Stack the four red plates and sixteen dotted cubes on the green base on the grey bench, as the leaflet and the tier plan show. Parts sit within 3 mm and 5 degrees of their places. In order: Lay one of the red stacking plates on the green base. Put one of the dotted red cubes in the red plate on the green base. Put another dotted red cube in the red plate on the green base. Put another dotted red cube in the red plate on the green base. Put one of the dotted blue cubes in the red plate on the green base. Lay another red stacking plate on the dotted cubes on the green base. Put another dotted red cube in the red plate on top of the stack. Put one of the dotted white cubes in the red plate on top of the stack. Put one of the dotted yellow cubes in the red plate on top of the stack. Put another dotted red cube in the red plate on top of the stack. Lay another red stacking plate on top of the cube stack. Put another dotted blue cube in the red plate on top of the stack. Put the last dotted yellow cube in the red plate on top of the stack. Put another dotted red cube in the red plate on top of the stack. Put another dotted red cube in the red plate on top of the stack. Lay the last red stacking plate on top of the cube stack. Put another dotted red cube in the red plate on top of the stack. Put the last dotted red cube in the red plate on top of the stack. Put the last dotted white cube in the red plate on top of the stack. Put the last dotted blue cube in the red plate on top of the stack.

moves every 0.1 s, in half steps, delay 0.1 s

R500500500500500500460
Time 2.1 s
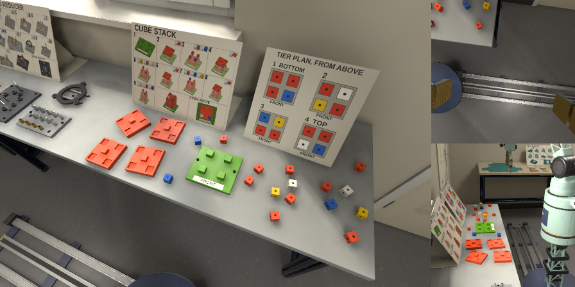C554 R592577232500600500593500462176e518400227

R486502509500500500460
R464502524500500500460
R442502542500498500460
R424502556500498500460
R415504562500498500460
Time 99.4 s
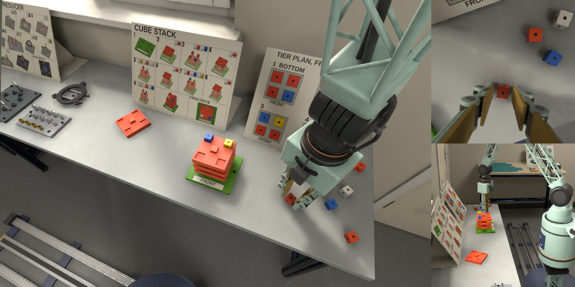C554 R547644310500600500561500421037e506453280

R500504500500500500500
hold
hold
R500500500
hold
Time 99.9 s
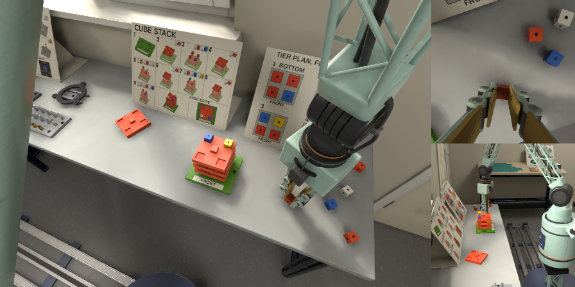C554 R547645310500600500561500421021e506454280

hold
R500500500500500500490
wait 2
R498478500
R491452504500498500500
R472432510500494500500
R453432519500490500500
R433440523498484502500
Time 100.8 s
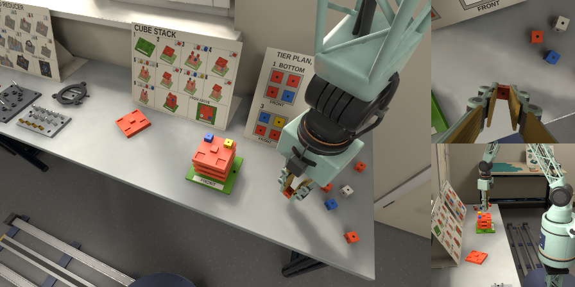C554 R541632312501600500565499424021e494445275

R420452528498480502500
R413464534499480504500
R409468532501480504500
R409474532501478504500
R409472532501478506500
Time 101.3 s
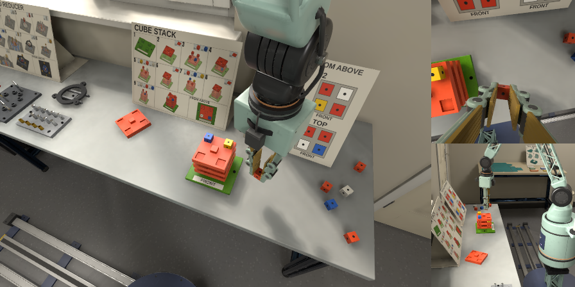C554 R518621321503600499578497438021e474437274

R409474534501480506500
R409474532501480506500
R409476534501478506500
R409480532501478506500
R417490531501482506500
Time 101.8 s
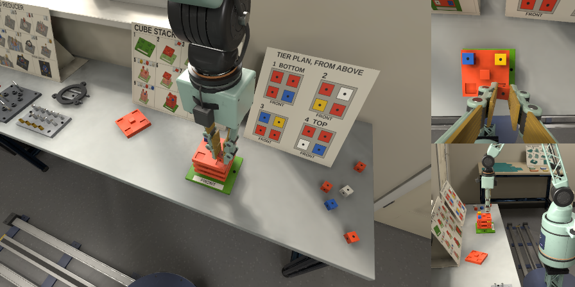C554 R493614331503600500589497454021e458433273

R428502526501484506500
R452518517499488506500
R477524507
R493518504
R498506502503500503500
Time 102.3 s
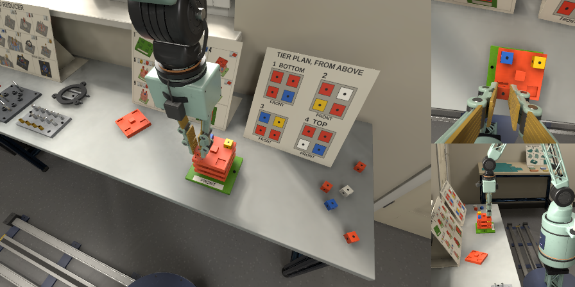C554 R482618335501600499592499462021e455434277

hold
hold
R500508500
R502516500
R502518500
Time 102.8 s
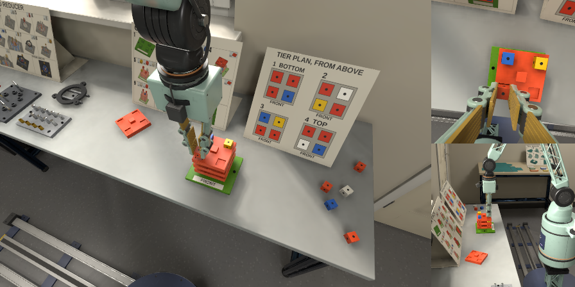C554 R482619335500600500592500462021e456434278

R500512500
R498508500
R500506500
hold
hold
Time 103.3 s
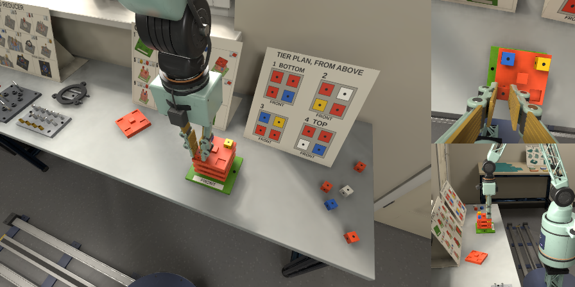C554 R482621335500600500592500462021e457435280

hold
hold
R500500500500500500513
hold
hold
hold
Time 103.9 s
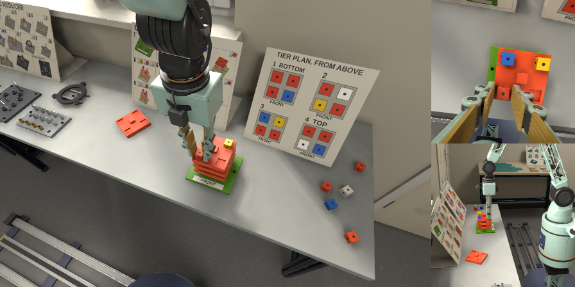C554 R482621335500600500592500462034e457435280

R500486500
R500464500
R516444497500502500500
R541434493500504500500
R567450489498508500497
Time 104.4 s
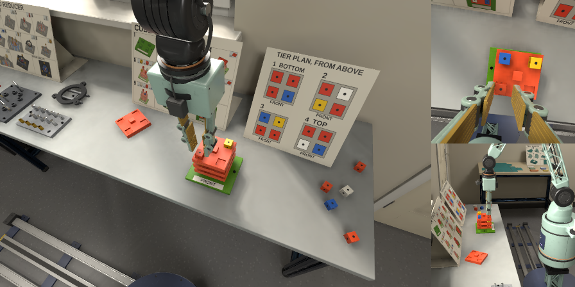C554 R486611334500600501592500461035e454431271

R587482487498510500500
R599514486498510500500
R603528483498510498500
R601532484499512496500
R599534486499512494500
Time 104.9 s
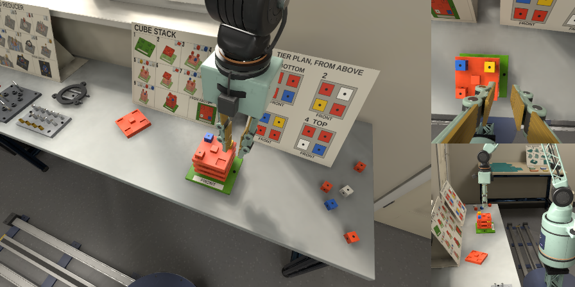C554 R512612330498600500588502452031e469435272

R599532484499510494500
R599534486499510494500
R600534482499512494500
R599534484499512494500
R599534484499512496500
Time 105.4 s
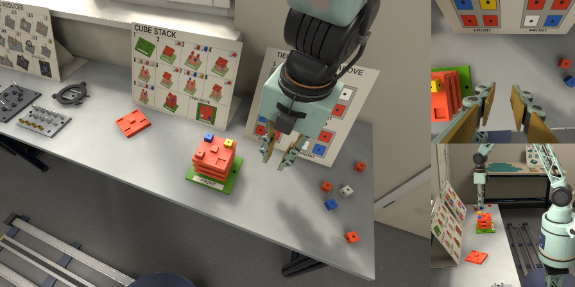C554 R538621325498600500582502443032e488443276

R599534484499510494500
R601534484499510494500
R599534486501510494500
R595536485501510494500
R585534485499510494500
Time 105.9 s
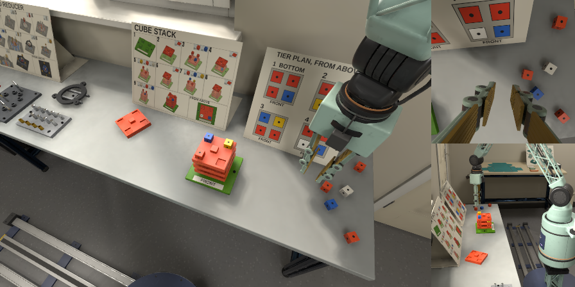C554 R565630321498600500576502435031e507453278

R567532489499508496500
R543530492499504496500
R523522495
hold
R502502500501502496500
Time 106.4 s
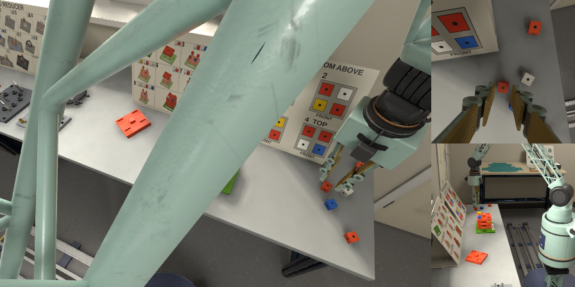C554 R575636319499600500574501432031e515459279

hold
R500502500500500498500
hold
hold
R498514500
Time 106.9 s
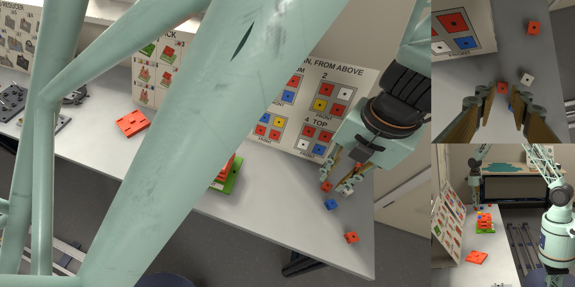C554 R575636319500600500573500432031e515459279

R498530500
R500536500
R500530500
R500522500
R500512500500502500482
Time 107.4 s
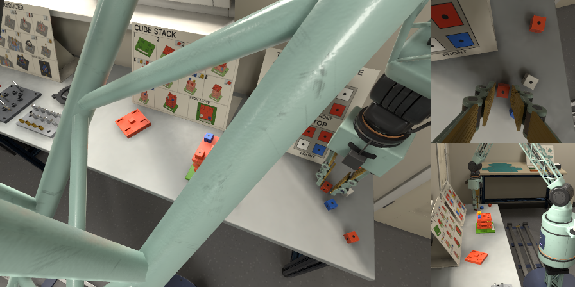C554 R575644319500600500573500432031e519463282

R500504500
hold
R500502500
hold
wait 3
R494478501500498500500
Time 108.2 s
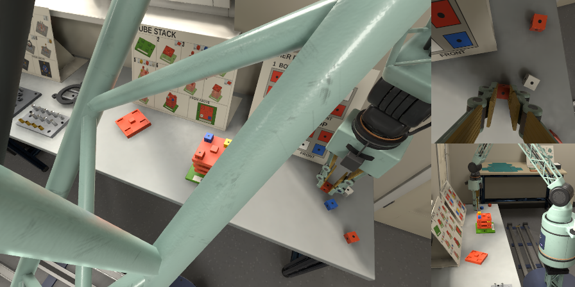C554 R575645319500600500572500431021e519463282

R482454502
R454438504500494500500
R428444508500490500500
R410454510498488500500
R404464511498486502500
